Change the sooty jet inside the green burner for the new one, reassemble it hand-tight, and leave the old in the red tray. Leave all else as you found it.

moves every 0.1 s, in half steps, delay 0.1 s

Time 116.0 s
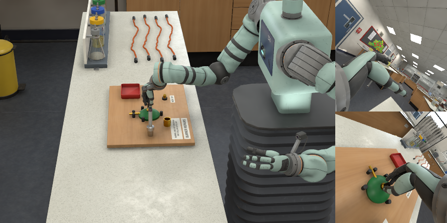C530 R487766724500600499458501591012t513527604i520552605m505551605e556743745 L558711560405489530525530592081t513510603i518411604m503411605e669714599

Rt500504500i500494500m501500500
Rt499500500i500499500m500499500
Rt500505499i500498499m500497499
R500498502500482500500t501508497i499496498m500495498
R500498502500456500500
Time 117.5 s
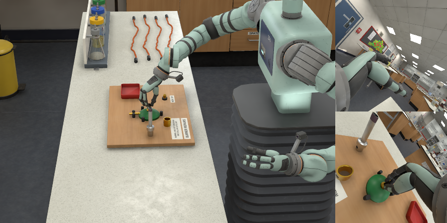C530 R488767724501600501418501442004t513531604i520548606m505549605e549709797 L558711561405489530526530592081t513510603i518411604m503411605e669713599

R499498504500400500500
R497498503498400500500
R498496500498398500500
R498496499498398500500
R498498499498398499500
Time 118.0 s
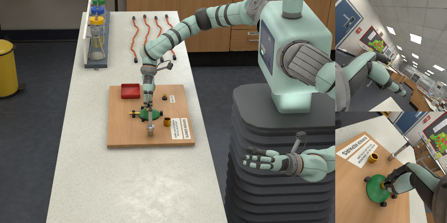C530 R488767725500600501501501400004t513531604i520547606m505549605e539706789 L558711561405489530525530592081t513510603i518411604m503411605e669713599

R500498498500398498500
R499496496500398500500
R499496496500398500500
R500496498500398500500
R500496498502398501500
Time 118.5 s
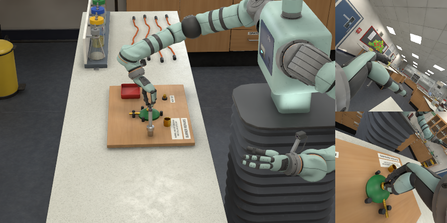C530 R487767725501600499577499437004t513531604i520547606m505548605e528705771 L558711561405489530525530592081t513510603i518411604m503411605e669714599

R501496498502398501500
R501496498500398500500t501510497i498493497e481486441
R501496498500410500500
R502496500502428501500t501509497i498494498m500494498
R502496500500454502500t500504499i500498499m500498499
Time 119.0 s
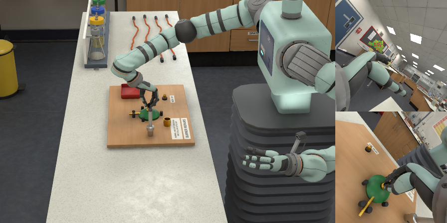C530 R487767724500600500595500531004t513530604i520547605m505548605e522702753 L558711561405489530525530592081t513510603i518411604m503411605e669714599

R502496500500482500500t500500499i500501500m500501500
Rt500499500i500501500
Rt500499500i500502500m500502500
Rt500498500i500502500m500503500
Rt500497500i500503500m500503500
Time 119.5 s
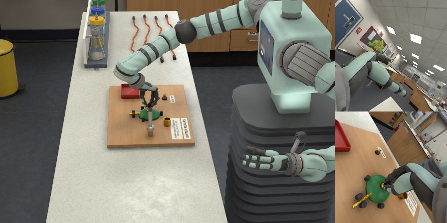C530 R487767724500600500590500544009t514528604i520550606m505550605e522702753 L558711561405489530526530592081t513510603i518411604m503411605e669714599

hold
R500498502t499500500
Rt499500500i500502500m500501500
hold
Rt500499500m501501500
hold
Rt500498500i500501500m501501500
R502496501500518500500t500497500i500503500m500503500
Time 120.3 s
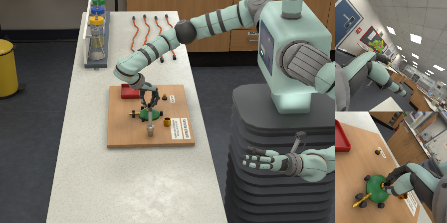C530 R487767724500600500590500544015t513526604i520553606m505553605e522702752 L558711561405489530526530592081t513510603i518411604m503411605e669714599

R502496501500544500500t500497500
R501498504500570500500
R501498504500590500500
R501496504500598500500
R503498505500600500500
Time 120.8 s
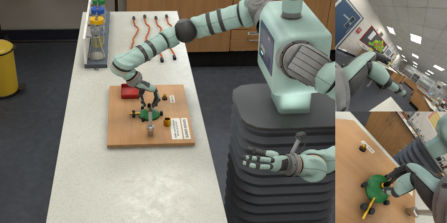C530 R487767724500600501599500486020t513523604i520556606m505556605e523703760 L558711561405489530526530592081t513510603i518411604m503411605e669714599

R503498503499600502500
R503496503499600502500
R503496503498600500500e546504587
R502496501498600500500
R502496501498602500500
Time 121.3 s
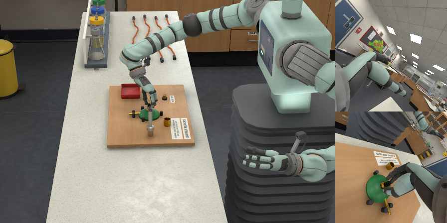C530 R487767725500600501553501415021t513523604i520556606m505556605e532705779 L558711561405489530526530592081t513510603i518411604m503411605e669713599

R504498501498602500500
R504498501500602502500
R504498501500600502500
R506498499498596500500e530498530
R505498497498594500500e534536514
